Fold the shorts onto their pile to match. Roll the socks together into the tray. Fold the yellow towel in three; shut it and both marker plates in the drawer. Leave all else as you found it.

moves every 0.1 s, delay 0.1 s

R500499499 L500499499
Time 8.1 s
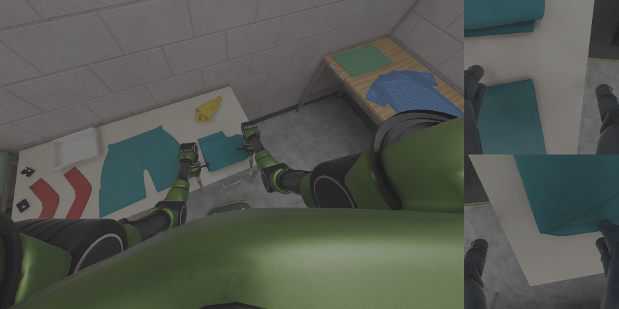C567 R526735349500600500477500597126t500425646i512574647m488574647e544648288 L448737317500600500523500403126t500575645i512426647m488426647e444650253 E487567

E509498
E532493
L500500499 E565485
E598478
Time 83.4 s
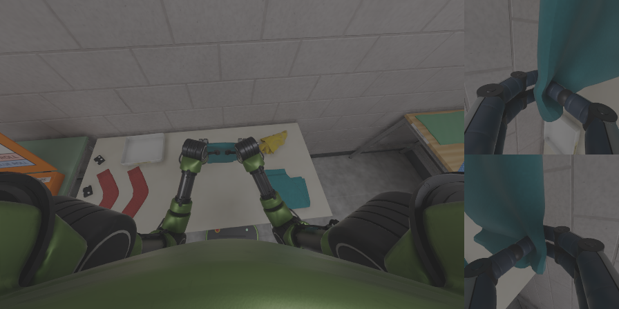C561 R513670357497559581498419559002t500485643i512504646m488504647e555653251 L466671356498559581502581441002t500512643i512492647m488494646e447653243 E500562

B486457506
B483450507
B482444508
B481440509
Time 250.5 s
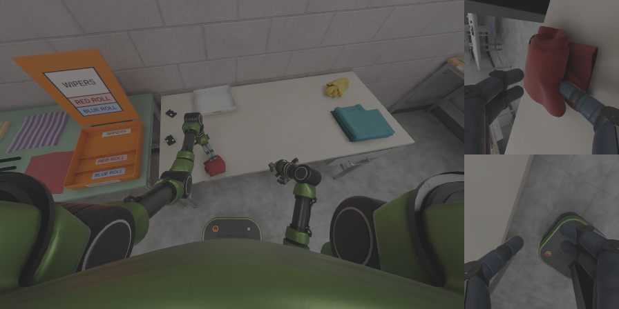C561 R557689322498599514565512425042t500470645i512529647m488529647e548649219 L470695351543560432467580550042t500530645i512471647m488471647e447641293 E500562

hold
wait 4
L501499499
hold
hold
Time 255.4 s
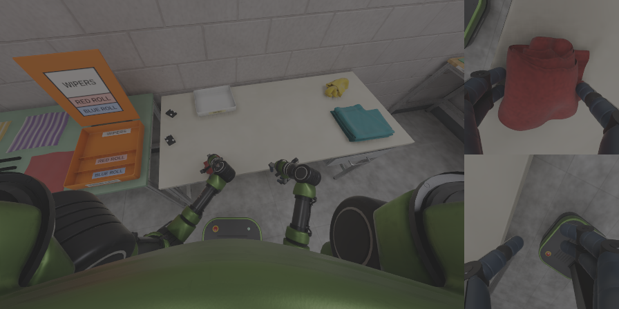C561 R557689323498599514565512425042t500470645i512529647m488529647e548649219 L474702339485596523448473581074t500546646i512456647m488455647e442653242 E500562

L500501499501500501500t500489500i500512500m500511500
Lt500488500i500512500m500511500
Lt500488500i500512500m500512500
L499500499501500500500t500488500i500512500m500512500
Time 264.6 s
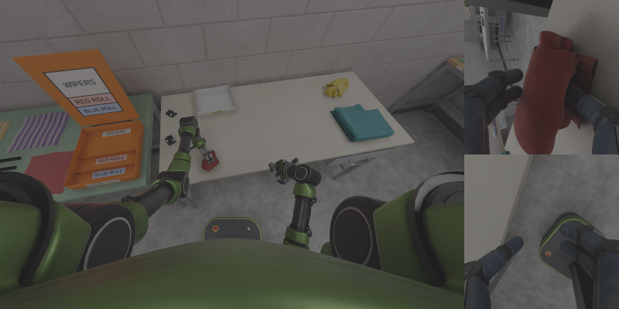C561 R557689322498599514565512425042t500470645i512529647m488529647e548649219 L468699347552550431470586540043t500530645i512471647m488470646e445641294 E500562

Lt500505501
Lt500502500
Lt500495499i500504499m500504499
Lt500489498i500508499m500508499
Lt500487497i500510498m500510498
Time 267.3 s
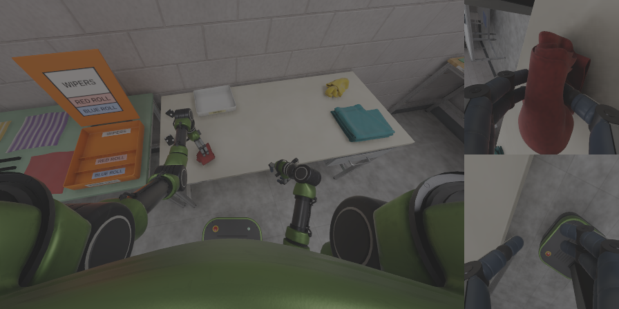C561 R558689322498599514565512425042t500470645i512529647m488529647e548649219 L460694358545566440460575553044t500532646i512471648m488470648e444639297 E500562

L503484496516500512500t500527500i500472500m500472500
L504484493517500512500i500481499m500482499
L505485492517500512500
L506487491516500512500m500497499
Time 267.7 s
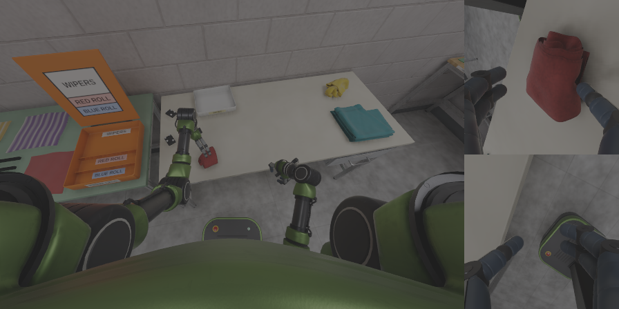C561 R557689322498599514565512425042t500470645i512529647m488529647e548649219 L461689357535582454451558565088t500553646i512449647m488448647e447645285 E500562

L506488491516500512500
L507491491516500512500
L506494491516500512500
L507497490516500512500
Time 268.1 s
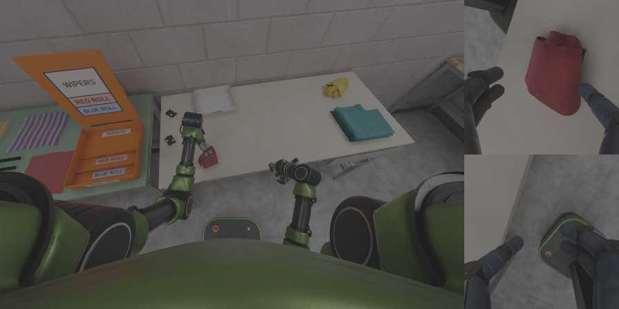C561 R557689322498599514565512425042t500470645i512529647m488529647e548649219 L463686354522594472443535575090t500554646i512448647m488447647e449649274 E500562

L507499490516500512500
L507500490516500513500
L507501489517500513500
L508502488517500513500
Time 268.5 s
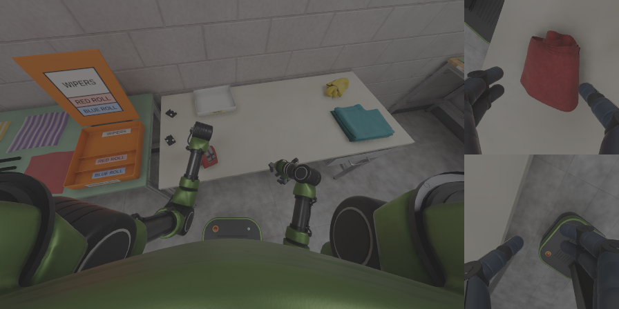C561 R557689322498599514565512425042t500470645i512529647m488529647e548649219 L465687352506599492440510579090t500554646i512447647m488447647e450652262 E500562

L509504487517500512500
L510505487516500512500
L509506488515500511500
L506504492511501508500
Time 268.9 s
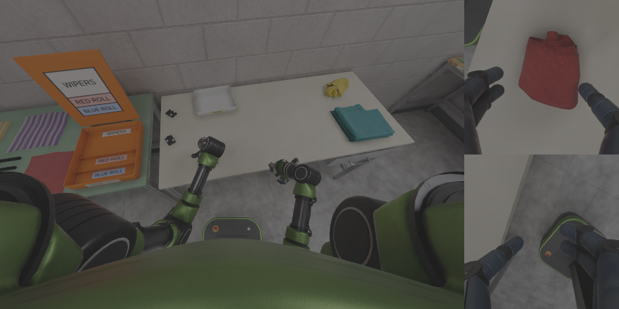C561 R557689323498599514565512425042t500470645i512529647m488529647e548649219 L468688348491599512440485578090t500554646i512447647m488447647e447653251 E500562

hold
hold
L500500499
hold
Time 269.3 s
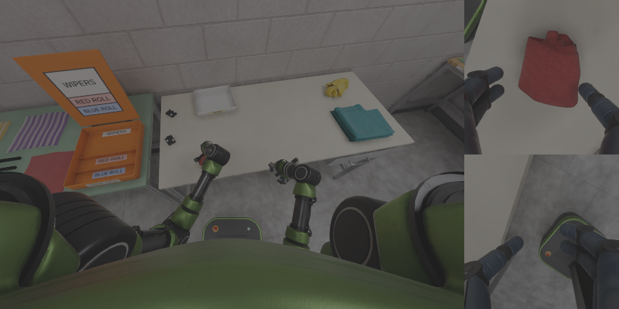C561 R557689323498599514565512425042t500470645i512529647m488529647e548649219 L468689347487598517441479578090t500554646i512447647m488447647e446653249 E500562

L500500499t500504500i500495500m500495500
L498503503499499499500t500508500i500492500m500492500
L496507508498499498500
L494511512498499498500
L494513512497499498500
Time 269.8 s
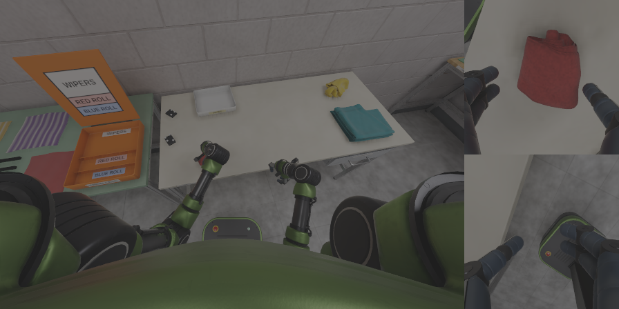C561 R557689323498599514565512425042t500470645i512529647m488529647e548649220 L467690349488598515440481578104t500561646i512440647m488440647e447653251 E500562

L495515510497499497500
L496517507497499497500
L498518503498499498500
L499517501
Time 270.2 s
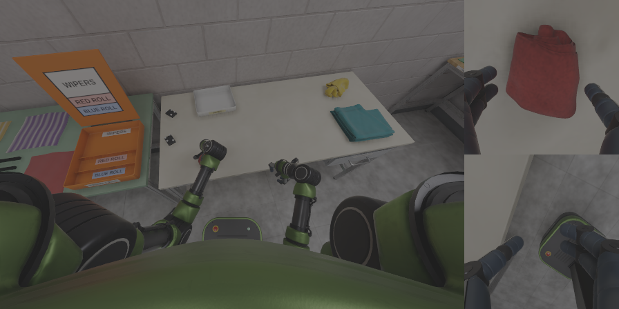C561 R557689323498599514565512425042t500470645i512529647m488529647e548649219 L466696353491599511439486578105t500562646i512440647m488440647e448653254 E500562

L500516500
L500515499
L499510499
hold
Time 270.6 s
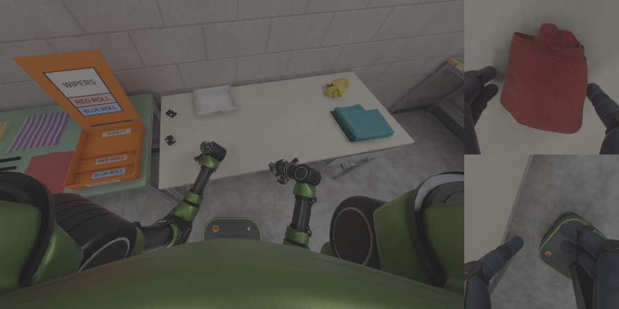C561 R557689323498599514565512425042t500470645i512529647m488529647e548649219 L466702353492599510438487578105t500562646i512440647m488440647e448653254 E500562

hold
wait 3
Lt500496500i500503500m500504500
L501499498501500501500t500489500i500511500m500512500
Lt500489500i500511500m500512500
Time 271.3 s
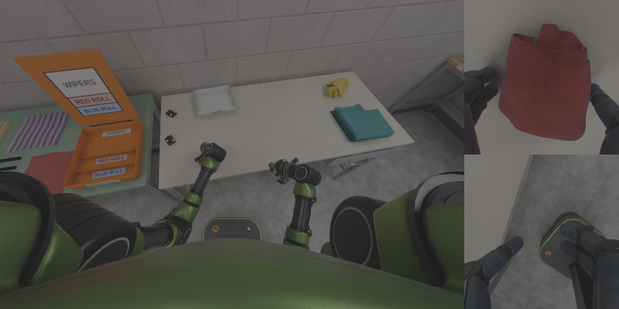C561 R557689323498599514565512425042t500470645i512529647m488529647e548649219 L466703353492599511438486578101t500560646i512441647m488442647e448653253 E500562

Lt500489500i500511500m500512500
L501500498501500500500t500489500i500511500m500512500
L501500498t500489500i500511500m500512500
L501500497t500489500i500511500m500512500
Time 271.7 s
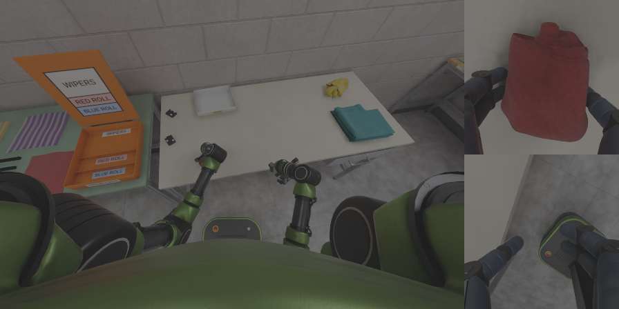C561 R557689323498599514565512425042t500470645i512529647m488529647e548649219 L466703352491599512439485577072t500545646i512456647m488457647e448653253 E500562

L501500497501500501500t500488500i500512500m500512500
Lt500488500i500512500m500512500
L501500498t500488500i500512500m500512500
L501500498t500487500i500513500m500512500
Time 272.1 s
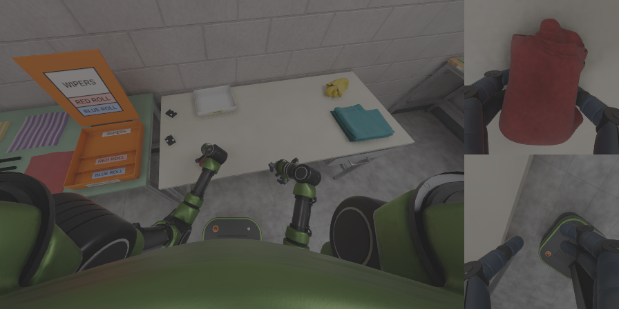C561 R557689323498599514565512425042t500470645i512529647m488529647e548649219 L467703352490599513439484577045t500532646i512469647m488471647e448653252 E500562

L501500497t500487500i500513500m500512500
L501500497501500500500t500492498i500506499m500505499
Lt500480491i500516494m500516494
L501500498501500501500t500469484i500525490m500524490
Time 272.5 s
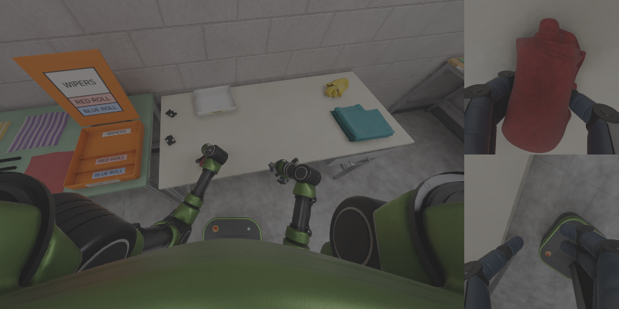C561 R557689323498599514565512425042t500470645i512529647m488529647e548649219 L467703351490599513439483577022t500520645i512480647m488482646e448653252 E500562

L501500498t500470484i500525489m500525489
Lt500474486
L501500498501500500500m500521491
Li500521491m500520491
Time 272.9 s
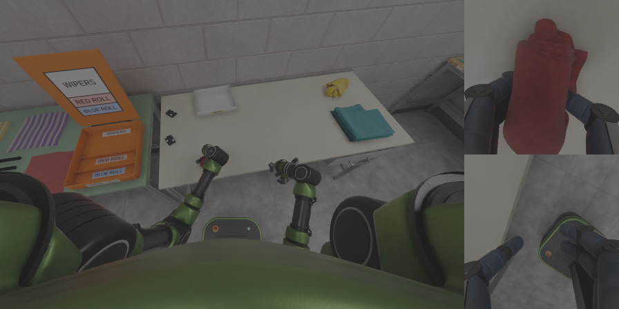C561 R557689323498599514565512425042t500470645i512529647m488529647e548649219 L467704351489598514439482577010t500514643i512486645m488487644e447653252 E500562

L501500498t500475486
L500500498501500501500m500519492
L501500497t500475487i500520492
L501501497
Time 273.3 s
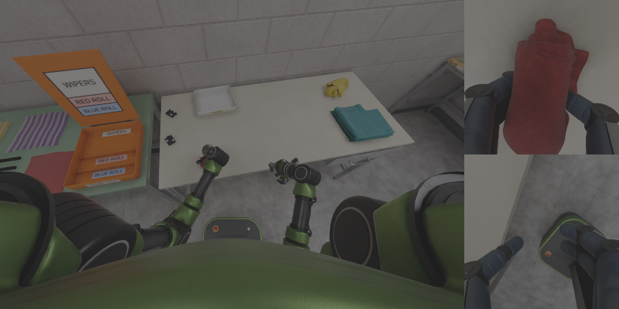C561 R557689323498599514565512425042t500470645i512529647m488529647e548649219 L468704351488598515439481577011t500514643i512486645m488487644e447653251 E500562

hold
L501501498501501501500
Lt500476487
L501501497
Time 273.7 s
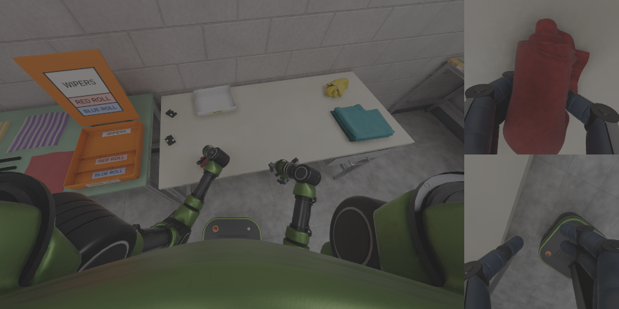C561 R557689323498599514565512425042t500470645i512529647m488529647e548649219 L468704350488598515439480577011t500514643i512486645m488487644e447653251 E500562

L501500497501500500500t500476488i500519492m500518492
hold
L500501498
hold
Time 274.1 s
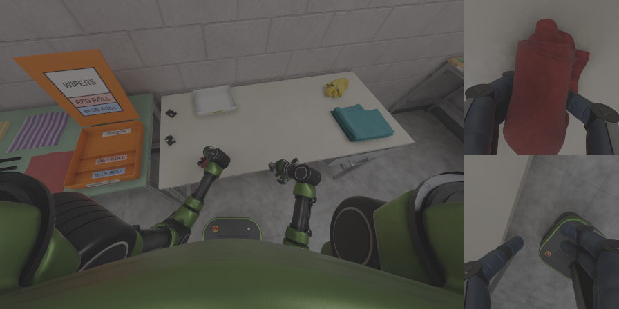C561 R557689323498599514565512425042t500470645i512529647m488529647e548649219 L468704350488598516439480577011t500514643i512486645m488487644e447653250 E500562

hold
Lt500477488i500518492m500518493
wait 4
Li500518493
L500500499t500477489m500517493
L500494499
L500486499t500478489
L500478499i500517493
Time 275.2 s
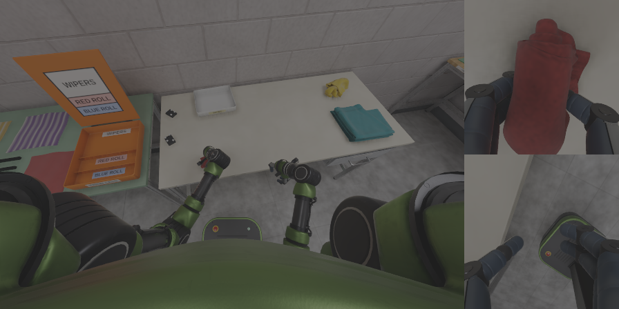C561 R557689323498599514565512425042t500470645i512529647m488529647e548649219 L468703350488598516439480577011t500514643i512486645m488487645e447653250 E500562

L500474499m500516493
L500473500t500479490
L500472502i500516494
L499472506m500516494
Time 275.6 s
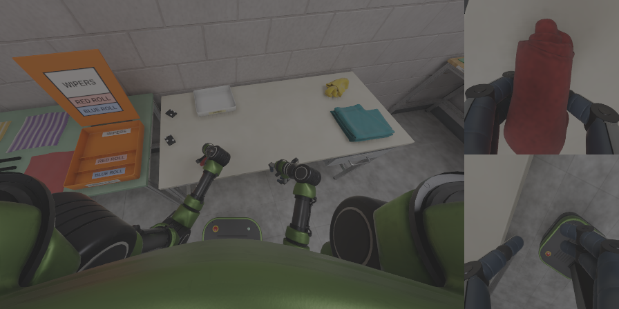C561 R557689323498599514565512425042t500470645i512529647m488529647e548649219 L469694350488598516439480577011t500514643i512486645m488487645e447653251 E500562

L498472510499500500500m500515494
L496473516t500480490
L496474520
L496476523499500500500t500480491
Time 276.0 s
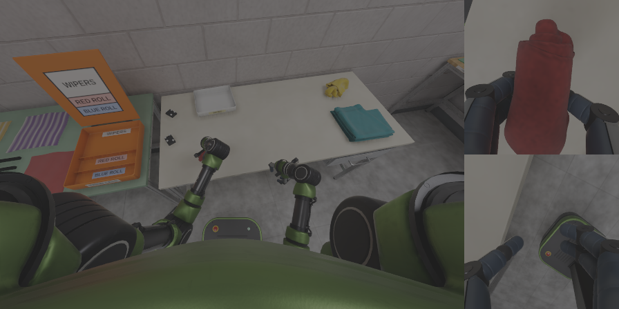C561 R557689323498599514565512425042t500470645i512529647m488529647e548649219 L468685354488598515439481577011t500514643i512486645m488487645e450653257 E500562

L496479524
L495482524i500515494
L495484524500500500500
L496489518t500481491m500514494
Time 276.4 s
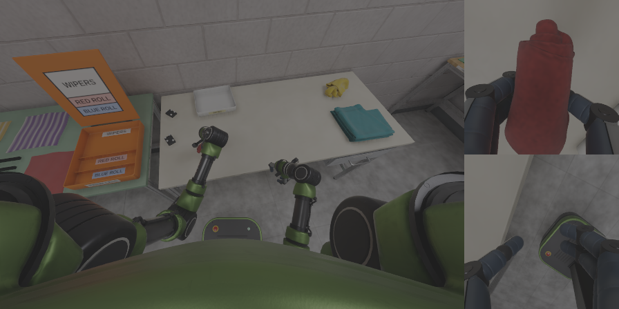C561 R557689323498599514565512425042t500470645i512529647m488529647e548649219 L466677363488598514439482577011t500515643i512486645m488487645e453651266 E500562

L498493510
hold
hold
hold
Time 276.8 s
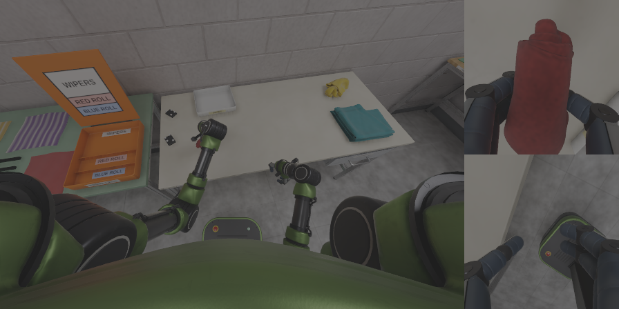C561 R557689322498599514565512425042t500470645i512529647m488529647e548649219 L465675366488598514439482577011t500515643i512486645m488487645e453650268 E500562

hold
hold
hold
hold
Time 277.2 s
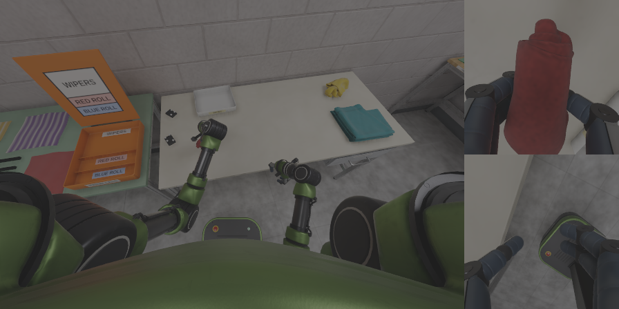C561 R557689322498599514565512425042t500470645i512529647m488529647e548649219 L466675367488598514439482577011t500515643i512486645m488487645e453650268 E500562

hold
hold
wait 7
B502500500
B503500500
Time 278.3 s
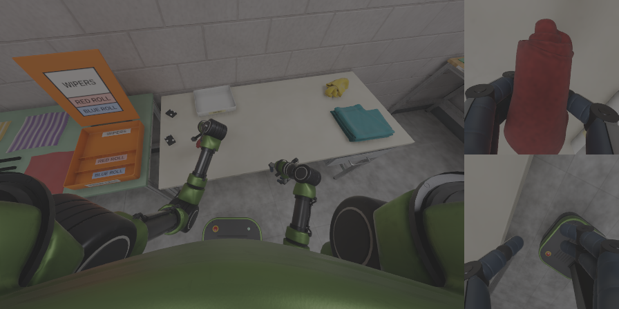C561 R557689323498599514565512425042t500470645i512529647m488529647e548649219 L466675367488598514439482577011t500515643i512486645m488487645e453650268 E500562

B505499500
B506499500
B508499500
B508499500
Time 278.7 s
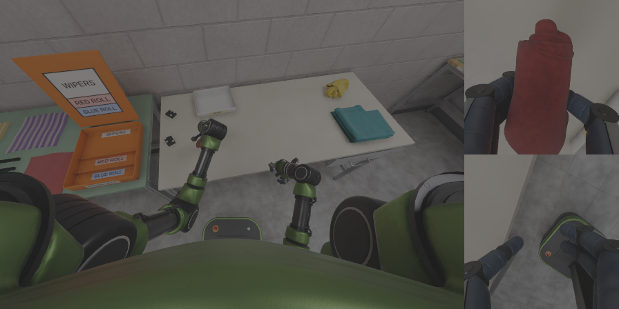C561 R557689323498599514565512425042t500470645i512529647m488529647e548649220 L465675367488598514439482577011t500515643i512486645m488487645e453650269 E500562

B509498500
B510499500
B510499500
B510499500
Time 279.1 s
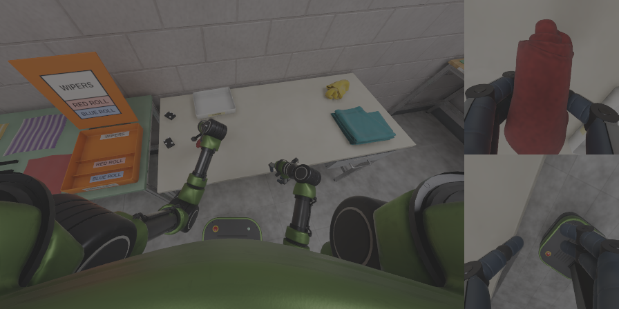C561 R557689323498599514565512425042t500470645i512529647m488529647e548649220 L465675367488598514439481577011t500515643i512486645m488487645e453651269 E500562

B510498500
B510498500
B509499500
B509499500
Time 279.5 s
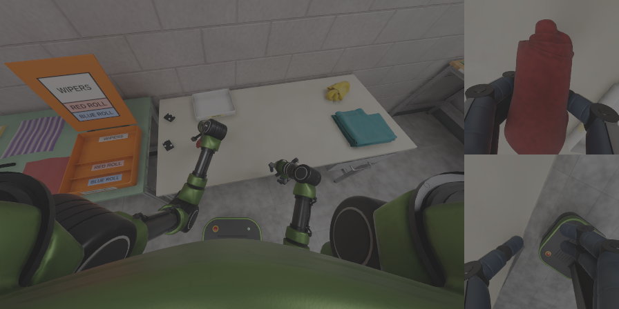C561 R557689322498599514565512425042t500470645i512529647m488529647e548649220 L466675366488598514439482577011t500515643i512486645m488487645e453650269 E500562

B508499500
B506499500
B505499500
B504499500
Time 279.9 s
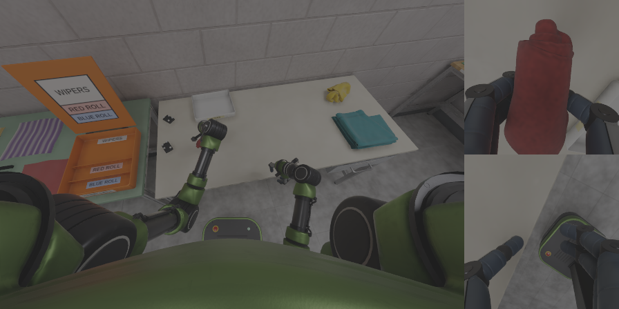C561 R557689322498599513565511425042t500470645i512529647m488529647e548649219 L466675366488598514439482577011t500515643i512486645m488487645e454650268 E500562

hold
hold
B501500500
B503500500
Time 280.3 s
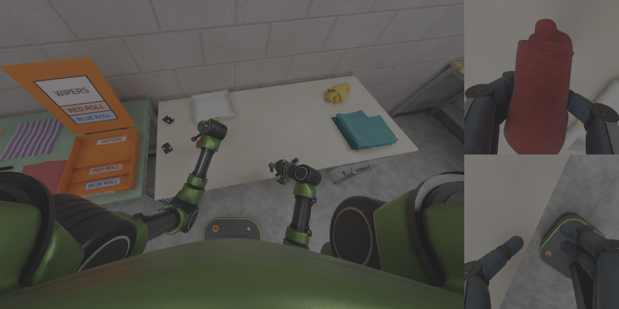C561 R557689322498599514565512425042t500470645i512529647m488529647e548649219 L465675366488598514439482577011t500515643i512486645m488487645e453651268 E500562

B504500500
B505499500
B507499500
B508499500
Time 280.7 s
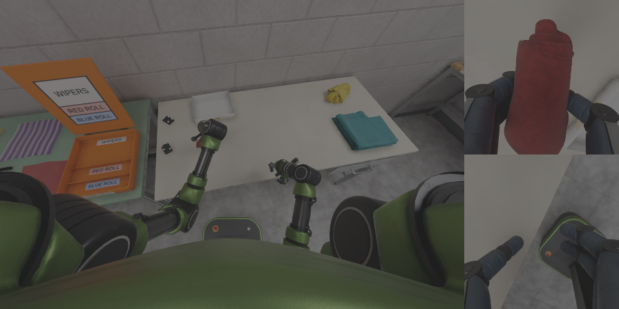C561 R558689323498599514565512425042t500470645i512529647m488529647e548649220 L466675367488598514439482577011t500515643i512486645m488487645e454650269 E500562

B509499500
B510499500
B510499500
B510498500
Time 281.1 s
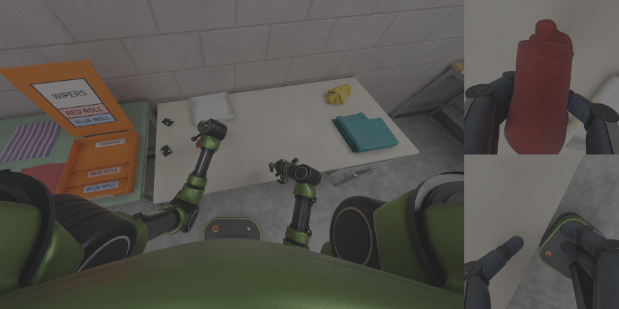C561 R557689323498599514565512425042t500470645i512529647m488529647e548649220 L465675367488598514439482577011t500515643i512486645m488487645e453651269 E500562

B510498500
B510499500
B510499500
B509499500
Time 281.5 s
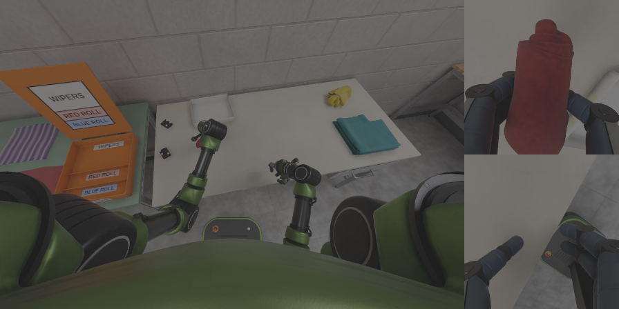C561 R557689322498599514565512425042t500470645i512529647m488529647e548649220 L465675366488598514439482577011t500515643i512486645m488487645e453650269 E500562

B508499500
B506499500
B505499500
B504499500
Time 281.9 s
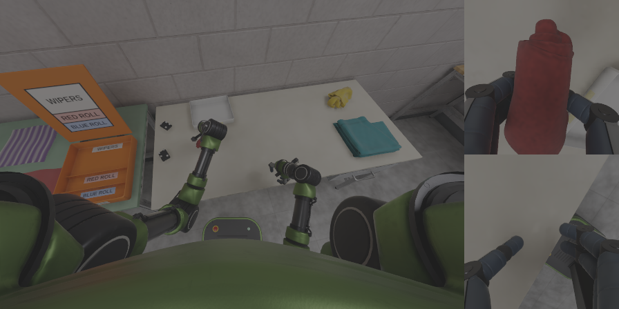C561 R557689322498599513565511425042t500470645i512529647m488529647e548649219 L466675366488598514439482577011t500515643i512486645m488487645e454650268 E500562

hold
hold
B501500500
B503500500
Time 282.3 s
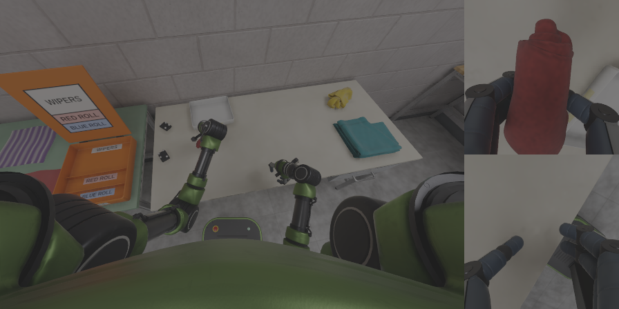C561 R557689322498599514565512425042t500470645i512529647m488529647e548649219 L465675366488598514439482577011t500515643i512486645m488487645e453651268 E500562

B504500500
B505499500
B507499500
B508499501
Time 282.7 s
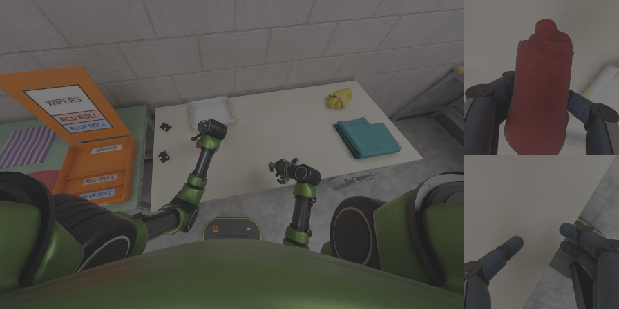C561 R558689323498599514565512425042t500470645i512529647m488529647e548649220 L466675367488598514439482577011t500515643i512486645m488487645e454650269 E500562

B509499500
B510499500
B510499500
B510498500
